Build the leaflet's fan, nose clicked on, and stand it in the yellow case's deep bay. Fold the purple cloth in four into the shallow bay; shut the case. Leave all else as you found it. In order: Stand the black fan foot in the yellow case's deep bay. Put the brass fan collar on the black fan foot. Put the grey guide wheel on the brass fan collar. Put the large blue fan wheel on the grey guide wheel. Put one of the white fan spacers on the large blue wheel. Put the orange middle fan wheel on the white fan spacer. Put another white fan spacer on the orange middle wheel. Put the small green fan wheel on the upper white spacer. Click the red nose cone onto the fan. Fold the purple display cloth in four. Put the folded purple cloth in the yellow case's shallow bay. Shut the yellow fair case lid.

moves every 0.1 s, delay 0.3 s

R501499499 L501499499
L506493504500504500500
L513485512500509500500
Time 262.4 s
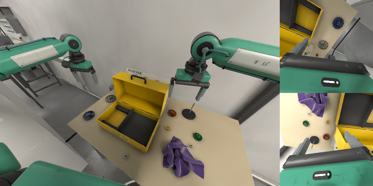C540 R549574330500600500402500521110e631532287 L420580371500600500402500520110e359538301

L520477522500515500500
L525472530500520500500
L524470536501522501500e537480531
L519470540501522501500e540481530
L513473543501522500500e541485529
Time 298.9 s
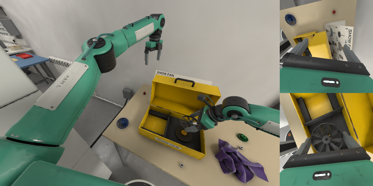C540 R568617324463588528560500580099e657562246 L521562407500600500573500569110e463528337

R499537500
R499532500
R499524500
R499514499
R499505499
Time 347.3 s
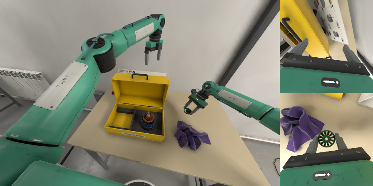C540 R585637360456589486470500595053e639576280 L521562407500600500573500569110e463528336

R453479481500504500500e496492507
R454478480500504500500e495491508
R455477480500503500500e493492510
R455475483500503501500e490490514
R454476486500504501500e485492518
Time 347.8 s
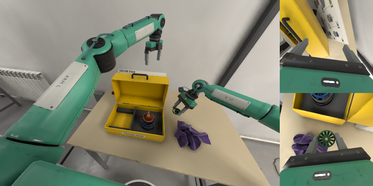C540 R559626351455589490478500598053e639573281 L521562407500600500573500569110e463528336

R452478491500504500500e480493522
R451480495500503500500e476492525
R458486497500502500500e478492522
R470491500500502500500e483496516
R484494500
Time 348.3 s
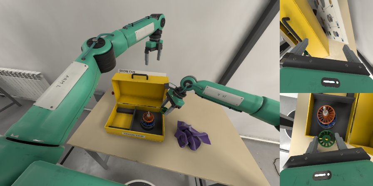C540 R533614344454589493485500599053e633568289 L521562407500600500573500569110e463528336

hold
hold
hold
R488501497
R477503496
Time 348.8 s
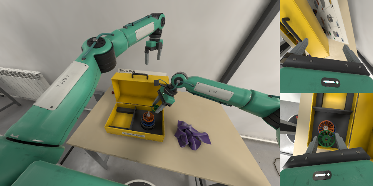C540 R523610344454589494487500599053e625564296 L521562407500600500573500569110e464527336

R475504495
R480505496
R488507496
R496508497
R499508498
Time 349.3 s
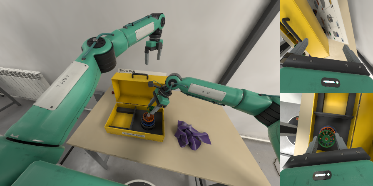C540 R514612343454589494487500599053e621565299 L521562407500600500573500569110e464527336

R500508499
R500505499500500500500
hold
hold
R500507499
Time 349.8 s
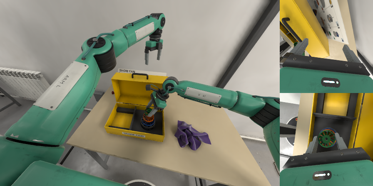C540 R512616342454588494487500599053e619567301 L521562407500600500573500569110e464527336

R500514499
R500515499
R500511499
hold
R500503499
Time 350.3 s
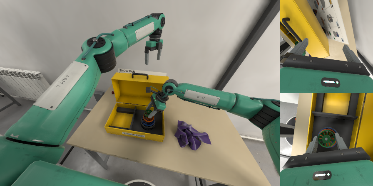C540 R512620343454588494487500599053e619569300 L521562407500600500573500569110e464527336

hold
hold
R500503499500500499515
hold
hold
hold
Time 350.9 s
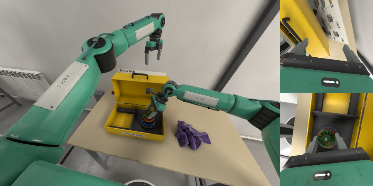C540 R512622343453588494487500599053e619571301 L521562407500600500573500569110e464527336

R502492498 L492499495501496500496
R508480500 L480502491501488501500
R515468498500502500500 L466504487501481502494
R521461492500506501500e521479485 L456506484501475502500e443495504
R526460485500509501500 L452506482501471502495e444494501
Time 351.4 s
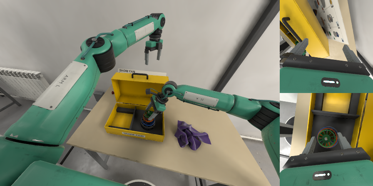C540 R513622342454588494487500599068e619570300 L520562407500600501571500570106e461527337

R530461479500513500500 L452506482501470502500e449497498
R528467478500513499500 L454507484500470503494e458499496
R522474482500511500500 L455508486500470503500e463500495
R513484488500507500500 L456508487500470503495e466501494
R505493495 L456508488499470503500e469501493
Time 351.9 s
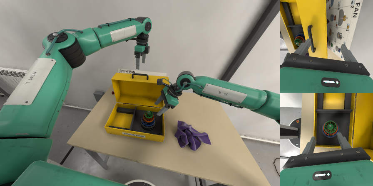C540 R526602337453588500501500600068e632560290 L498566399495600502531499595095e430524338

L456507490498470503495
L457507491498470503500
L459507492498470504495
L460507493498470503500e478502492
L461507497498471503495
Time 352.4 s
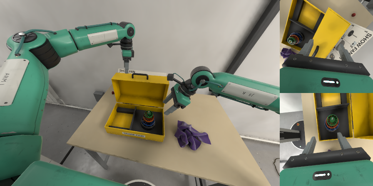C540 R532595332453588506512500599068e638555283 L474570393490599497474500597079e409523334

L462506501498471503500
L465506506498470502496
L468506511497470502500
L472508516497471502495e503507504
L477510520497471501500e509507507
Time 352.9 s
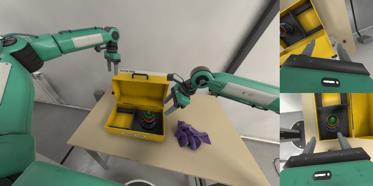C540 R532595332453588506512500599068e639556283 L452575391489598487426500567069e396525329

L481512521497470501496e513509510
L485517521497471501500
L489522520498471500496
L492525519498470500500
R500499498 L493526517497470500495
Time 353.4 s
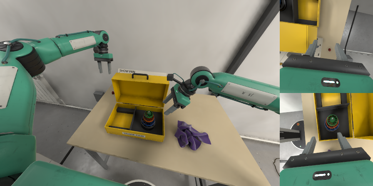C540 R532595332453588506512500599068e639555283 L438580401497597476401501516056e397530331

L495527516497471499500
L497528514498471498500
L497529513498471499500e509519506
L497529513498471498500
L499528513499470498500
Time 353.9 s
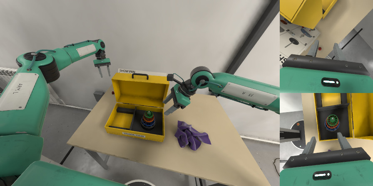C540 R532595332453588506512500599068e639555283 L433594412512595472408500460047e402540336

L499529513499470498500
L499528513499470497500
L499528512499470497500
L498528512499470497500e498514500
L499527512500471497500e496512499
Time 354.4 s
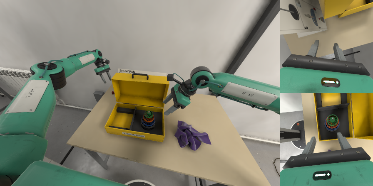C540 R532595332453588506512500599068e639555283 L432611420529594481445500417047e403551338

L499527512501471497500
L499528512501470497500
L499527513501470497500
L499527513501471497500
L499527512501471497500
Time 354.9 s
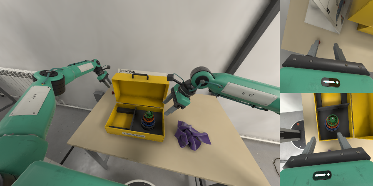C540 R532595332453588506512500599068e639556283 L431627428541591499498500400047e398559337

L499523511502473497500e498508499
L498518508502479498500e501504500
L499510504501487499500
hold
L501499499
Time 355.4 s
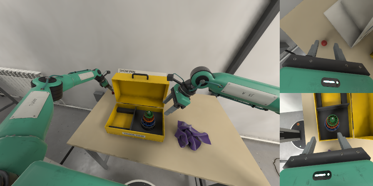C540 R532595332453588506512500599068e639556283 L430643435540589523551499414047e394565334

hold
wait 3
R501499499 L502498499
R502499499 L504498499
hold
R501500498
